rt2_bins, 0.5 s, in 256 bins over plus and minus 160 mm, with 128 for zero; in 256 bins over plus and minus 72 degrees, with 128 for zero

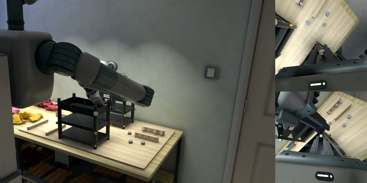R 568 -89 1026, 65 -2 -76, -61 -62 -50, 19. L 610 -129 1012, -13 -13 -98, -69 -70 18, 29. Base. Camera -626 -879 1511, 87 41 -26, 44 -90 5

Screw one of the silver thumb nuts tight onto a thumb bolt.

0 128 128 128 128 128 128 255 125 126 129 128 128 128 197 128 128 128
